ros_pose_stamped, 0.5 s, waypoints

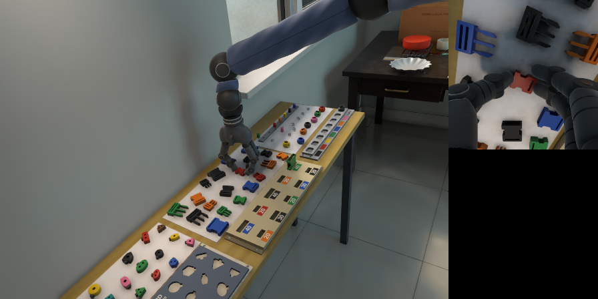R 861 -379 23, 0 -2 -100, -97 -22 1, 27, tips 0 -26 177, 15 21 177, -15 26 178. Base. Camera 304 387 691, 53 -66 -53, -83 -54 -16
pose: {position: {x: 0.8607, y: -0.3788, z: 0.0226}, orientation: {x: 0.782, y: -0.623, z: 0.007, w: 0.010}}
gripper: {position: 0.0271}
thumb: {thumb_x: 0.0000, thumb_y: -0.0261, thumb_z: 0.1767}
index: {index_x: 0.0152, index_y: 0.0206, index_z: 0.1773}
middle: {middle_x: -0.0152, middle_y: 0.0265, middle_z: 0.1782}
base: {forward: 0.0000, left: 0.0000, turn_left: 0.000}

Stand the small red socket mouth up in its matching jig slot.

pose: {position: {x: 0.8608, y: -0.3750, z: 0.0290}, orientation: {x: 0.710, y: -0.705, z: 0.005, w: 0.010}}
gripper: {position: 0.0121}
thumb: {thumb_x: 0.0000, thumb_y: -0.0223, thumb_z: 0.1759}
index: {index_x: 0.0152, index_y: 0.0202, index_z: 0.1772}
middle: {middle_x: -0.0152, middle_y: 0.0207, middle_z: 0.1773}
